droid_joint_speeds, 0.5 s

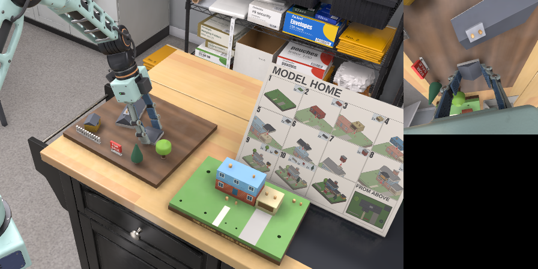R joints -30 37 -4 102 -26 43 106, 526 142 41, 18 -30 -94, 86 50 0, 57. Torso joints 420. Base. Camera 53 -676 865, 47 58 -66, 81 -59 6

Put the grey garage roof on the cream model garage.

[0.03, -0.13, 0.02, -0.02, 0.04, 0.13, -0.08, 0.66, 0.000, 0.000, 0.000, 0.000]
